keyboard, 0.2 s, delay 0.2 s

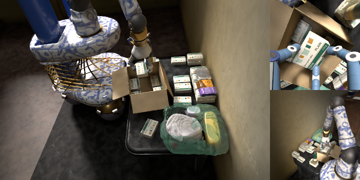R -42 636 777, 0 100 9, 100 -1 10, 60, tips 0 -44 147, 29 20 146, -29 20 146. Base. Camera 777, -10 71 70, 99 13 0

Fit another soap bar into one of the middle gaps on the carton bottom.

> d2 f31 w3 i1 x15 middle -1 -1 1
